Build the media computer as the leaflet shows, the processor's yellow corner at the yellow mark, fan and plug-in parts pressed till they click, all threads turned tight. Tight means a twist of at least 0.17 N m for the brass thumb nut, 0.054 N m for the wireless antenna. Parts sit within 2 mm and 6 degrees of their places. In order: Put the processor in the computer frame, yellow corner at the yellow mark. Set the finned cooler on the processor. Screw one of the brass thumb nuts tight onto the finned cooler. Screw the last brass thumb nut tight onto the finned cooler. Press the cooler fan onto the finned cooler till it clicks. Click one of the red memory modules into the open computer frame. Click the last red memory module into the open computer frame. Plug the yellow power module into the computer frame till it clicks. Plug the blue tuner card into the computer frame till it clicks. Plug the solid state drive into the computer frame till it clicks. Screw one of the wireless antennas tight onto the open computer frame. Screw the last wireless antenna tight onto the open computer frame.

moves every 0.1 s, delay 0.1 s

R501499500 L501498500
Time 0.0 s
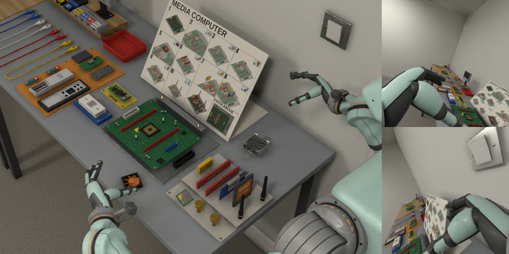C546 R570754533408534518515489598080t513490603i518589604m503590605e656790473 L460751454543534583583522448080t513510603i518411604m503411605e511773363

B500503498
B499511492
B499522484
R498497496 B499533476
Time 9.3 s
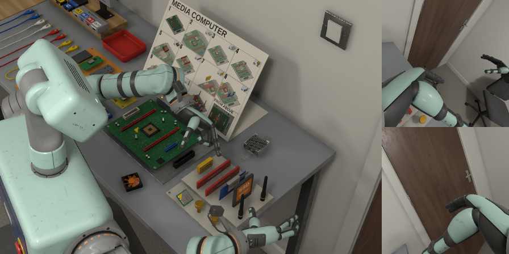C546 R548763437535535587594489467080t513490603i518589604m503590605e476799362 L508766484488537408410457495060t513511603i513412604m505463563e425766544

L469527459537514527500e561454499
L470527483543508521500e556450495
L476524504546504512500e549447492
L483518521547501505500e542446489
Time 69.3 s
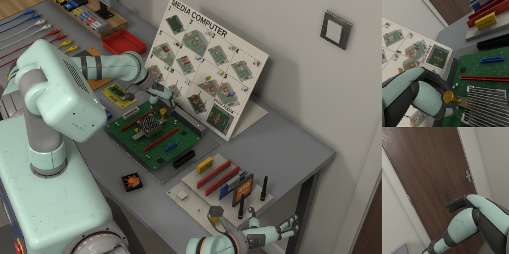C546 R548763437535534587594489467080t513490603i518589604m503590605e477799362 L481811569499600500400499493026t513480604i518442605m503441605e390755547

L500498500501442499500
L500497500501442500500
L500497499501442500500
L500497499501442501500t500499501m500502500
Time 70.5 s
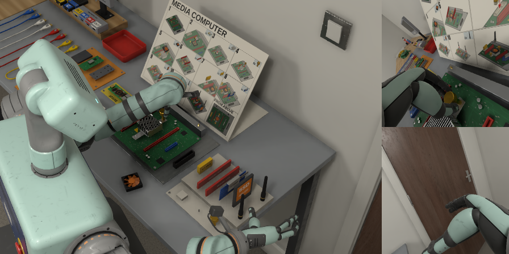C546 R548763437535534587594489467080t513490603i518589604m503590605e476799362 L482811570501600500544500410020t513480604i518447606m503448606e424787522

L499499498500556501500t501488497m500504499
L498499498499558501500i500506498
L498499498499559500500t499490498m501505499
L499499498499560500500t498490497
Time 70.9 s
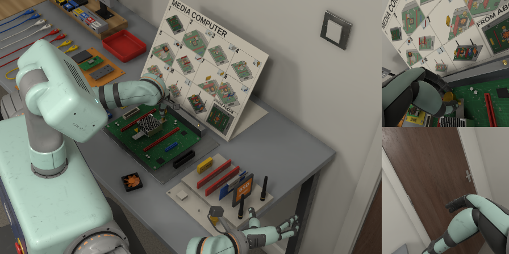C546 R548763437535534587594489467080t513490603i518589604m503590605e476799362 L482811569500600501480501402016t515477604i518448604m503448605e401774538

L499500498499558500500
L498500499499557500500
L498499500500555499500
L498499501500553499500
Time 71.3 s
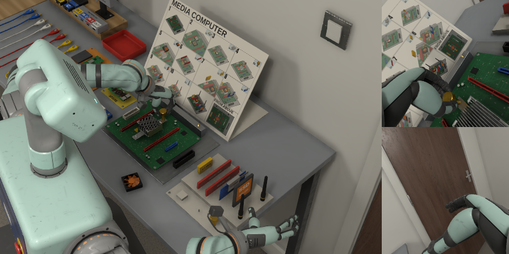C546 R548763437535534587594489467080t513490603i518589604m503590605e476799362 L482811568499600500407499463016t514476604i518448604m504447605e389756547

L498499501500554500500
L499499500499556500500
L500499500499558499500t497491498m500506498
L500499500499559499500
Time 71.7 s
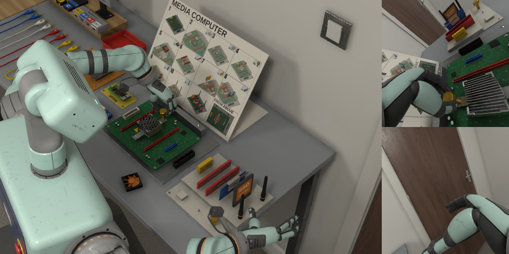C546 R548763437535534587594489467080t513490603i518589604m503590605e476799362 L482811569499600501409499542016t514476604i518447604m504447605e398754550

L500499500500559500500
L500499500501559500500i499506499m500505498
L500498500500544500500t499496499i499503499m500503499
Lt500501500i500500499m501500500
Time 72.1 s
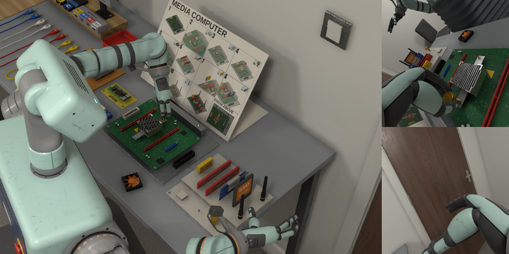C546 R548763437535534587594489467080t513490603i518589604m503590605e476799362 L481811569501600500475500597016t514476604i518447605m503447605e421754551

L501499499500489500500i500499500m500499500
L500499499501462500500t500502500i500499500m500498500
L499499499500447500500t500502500i500498500m500497500
L499498499500443500500t500502500i500498500m500497500
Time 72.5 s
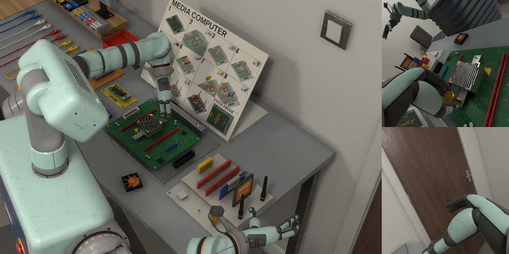C546 R548763437535534587594489467080t513490603i518589604m503590605e476799362 L482811569500600500465500594020t514478604i518445605m503446605e418755551

L500497499500443499500t500501500i500498500
L500498499500443499500
L500498499500444499500m500498500e464488497
L501498498500447499500t499500500m500497500
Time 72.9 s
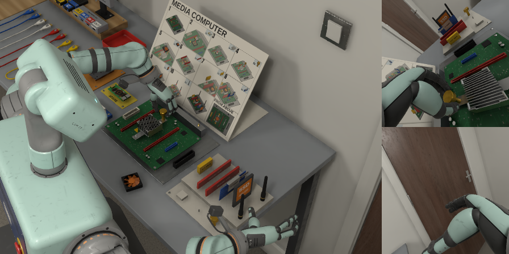C546 R548762437535534587594489467080t513490603i518589604m503590605e476799362 L482811569499600500410499544024t515480604i518443605m504443605e396753550

L501499497500450499500m500498500e485508492
L500498498500447499500i500499500e494529485
L500498500501443499500t499501500
L500497501501441499500
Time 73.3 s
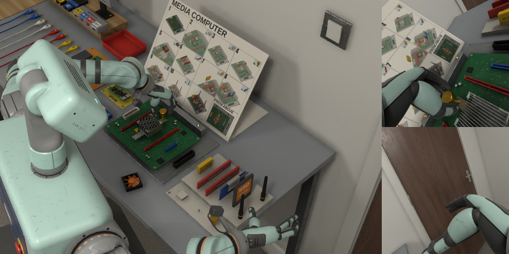C546 R548763437535534587594489467080t513490603i518589604m503590605e477799362 L482811569499600499410499456025t514480604i518443605m504441606e389756547

L500498500501442500500i499499501
L500498500501442501500
L500498500501441501500t500496500i500503500m500505499e554544470
L500498499501441501500i500506500m500506500
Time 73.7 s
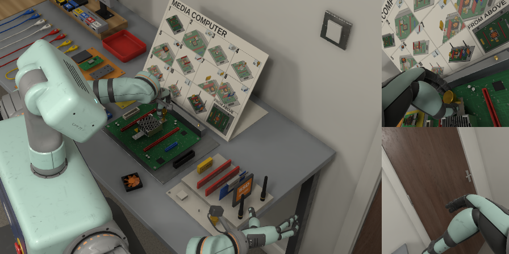C546 R548763437535535587594489467080t513490603i518589604m503590605e477799362 L482811569501600499466499406027t513481604i518441605m504441606e401773539

L499498497500451501500t500501500i500506500
L499499497500474502500t500501500i500505500m500505500
Li500506500m500505500
Lt500497500i500503499m500501499
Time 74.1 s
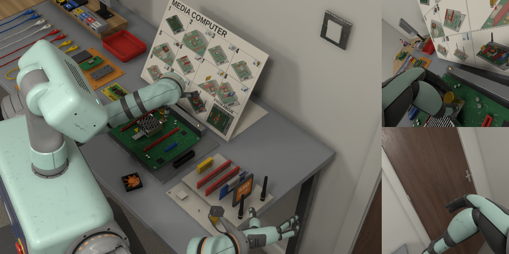C546 R549763437535534587594489467080t513490603i518589604m503590605e476799362 L482810569502600500542499409021t513480604i518446606m503446606e423786524

Lt500492499i499505498m500502499
Lt501488497i499507497m500502498
L501499498500509501500t501488497i499508497m500503498
L500499498500531501500t501488497i500510497m500505498
